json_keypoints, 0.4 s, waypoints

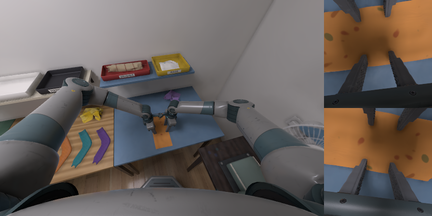R 551 -36 16, -4 17 -99, 97 22 0, 49. L 532 60 16, 3 -17 -98, -98 -21 1, 48. Base. Head 0 52. Camera 131 0 807, 62 0 -79, 0 -100 0
{"right": {"points": [555.8, -55.8, 134.2, 516.8, -43.5, 16.2, 584.5, -27.9, 15.9]}, "left": {"points": [528.3, 80.9, 134.3, 498.5, 53.2, 16.4, 565.2, 67.4, 15.9]}, "base": [0.0, 0.0, 0.000], "head": [-0.001, 0.902]}

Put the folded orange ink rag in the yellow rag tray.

{"right": {"points": [554.2, -56.7, 132.3, 522.1, -42.9, 14.3, 575.4, -30.6, 13.9]}, "left": {"points": [526.3, 79.8, 134.4, 503.2, 53.7, 16.4, 556.3, 65.0, 16.0]}, "base": [0.1, 0.4, -0.001], "head": [-0.001, 0.901]}
